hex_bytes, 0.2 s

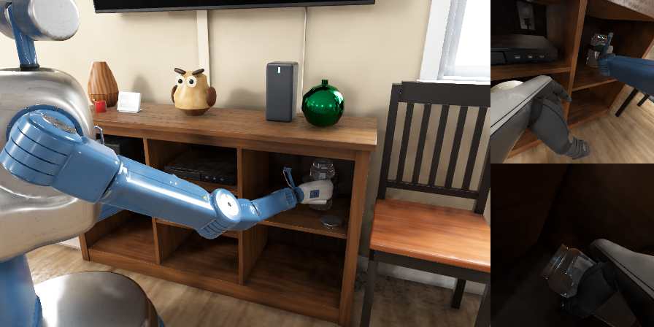R 337 579 1427, 31 -1 95, 95 -1 -31, 65, tips 22 17 176, 30 107 177, 6 101 178, -18 104 172, -39 128 154. L -132 670 1182, 58 75 -33, -50 0 -87, 79, tips 21 2 176, 22 -134 178, 9 -62 106, -14 -57 94, -31 -56 85. Camera 1130, 0 34 94, 100 1 0

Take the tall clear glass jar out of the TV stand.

83E7F57F3800800800A128008008008008008008008008008008008008008008008008008008008008006BB800800800800800800800800800800800800800800800
